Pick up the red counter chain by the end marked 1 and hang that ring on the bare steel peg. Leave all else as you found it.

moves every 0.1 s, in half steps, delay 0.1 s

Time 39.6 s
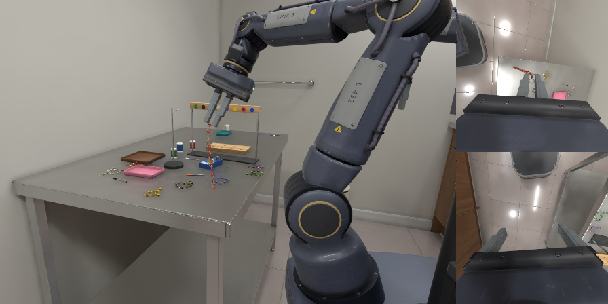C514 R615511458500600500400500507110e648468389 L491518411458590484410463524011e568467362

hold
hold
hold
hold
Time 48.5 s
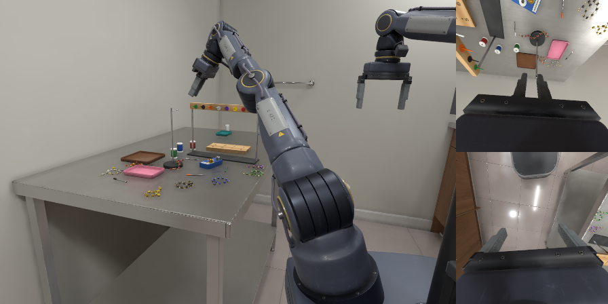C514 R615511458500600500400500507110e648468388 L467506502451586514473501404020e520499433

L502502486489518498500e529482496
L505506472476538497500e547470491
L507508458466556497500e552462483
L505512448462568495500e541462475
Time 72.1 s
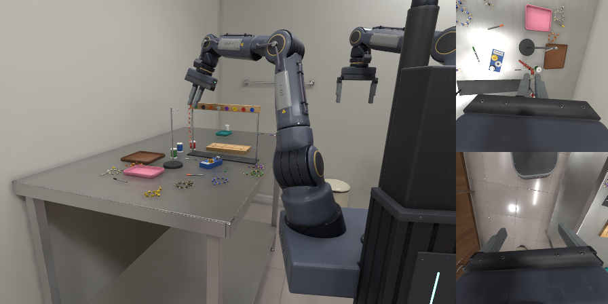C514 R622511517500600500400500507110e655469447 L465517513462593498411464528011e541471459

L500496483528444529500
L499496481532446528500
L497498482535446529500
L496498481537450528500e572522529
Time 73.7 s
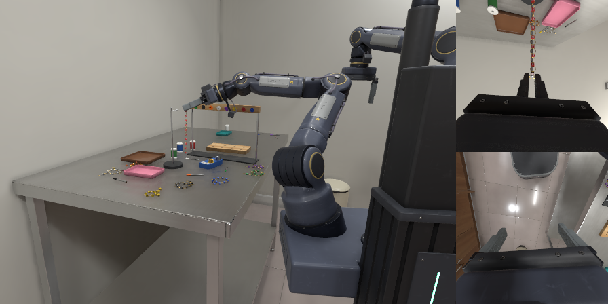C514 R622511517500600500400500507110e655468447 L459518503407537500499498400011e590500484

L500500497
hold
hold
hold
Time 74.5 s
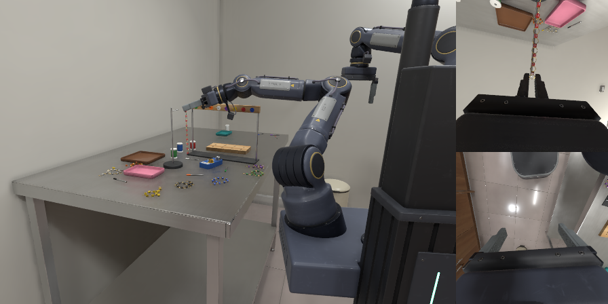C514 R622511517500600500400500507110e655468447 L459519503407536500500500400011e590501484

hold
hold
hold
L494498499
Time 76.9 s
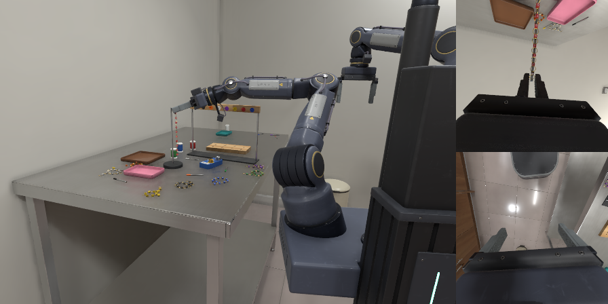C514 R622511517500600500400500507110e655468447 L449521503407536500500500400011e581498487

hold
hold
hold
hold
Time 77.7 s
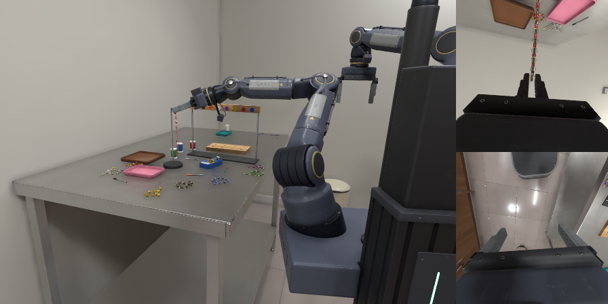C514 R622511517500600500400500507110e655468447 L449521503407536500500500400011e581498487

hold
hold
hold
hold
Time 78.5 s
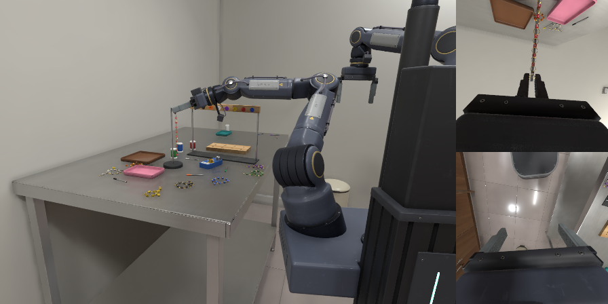C514 R622511517500600500400500507110e655468447 L449521503407536500500500400011e581498487

L500498497500500500521
hold
hold
hold
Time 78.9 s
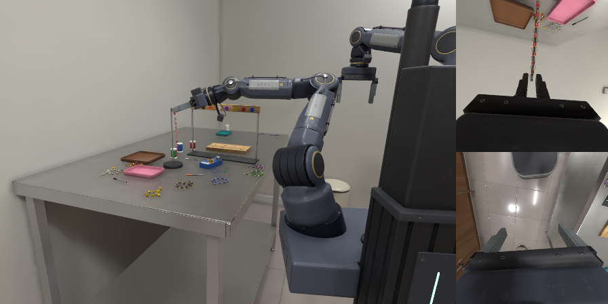C514 R622511517500600500400500507110e655468447 L449520503407536500500500400030e581498487

hold
hold
hold
L506496498
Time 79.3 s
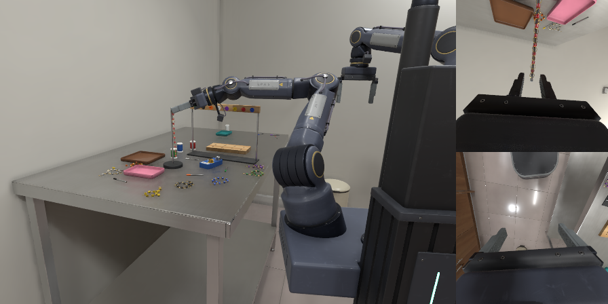C514 R622511517500600500400500507110e655468447 L449520503407536500500500400032e581498487

L512492499
L523484498
L537472496
L550458499
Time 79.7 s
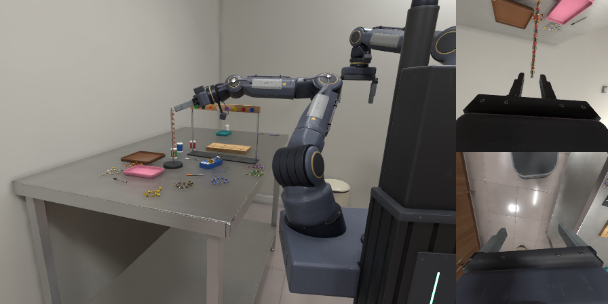C514 R622511517500600500400500507110e655468447 L453518503407536500500500400032e583499486

L560448499
L558446498
L550452499
L530470498
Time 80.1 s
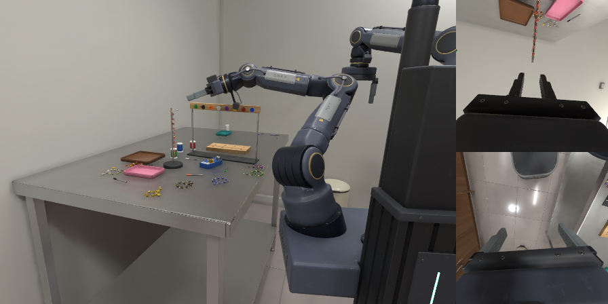C514 R622511517500600500400500507110e655468447 L466507503407536500500500400032e594499479

L512486499
L500496497
hold
hold
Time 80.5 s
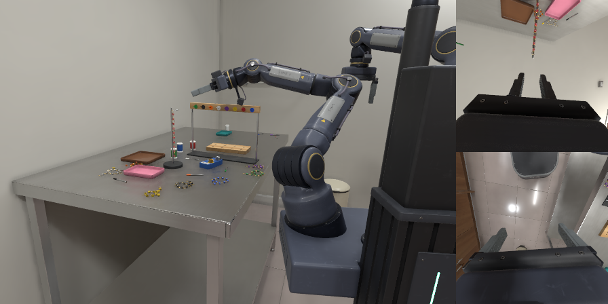C514 R622511517500600500400500507110e655468447 L468505503407536500500500400032e595500479

hold
hold
hold
hold
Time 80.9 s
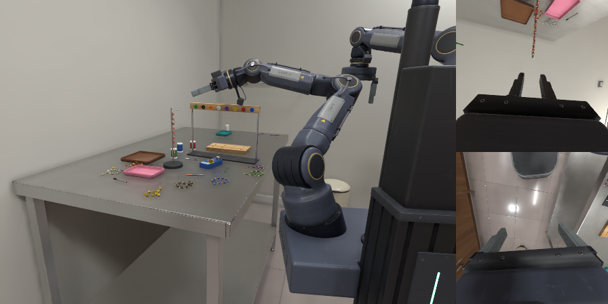C514 R622511517500600500400500507110e655468447 L468505503407536500500500400032e595500479

hold
hold
hold
hold
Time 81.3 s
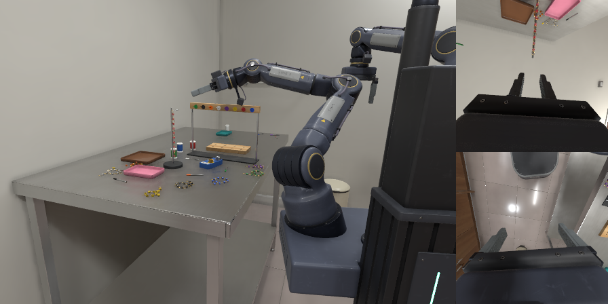C514 R622511517500600500400500507110e655468447 L468505503407536500500500400032e595500479

done
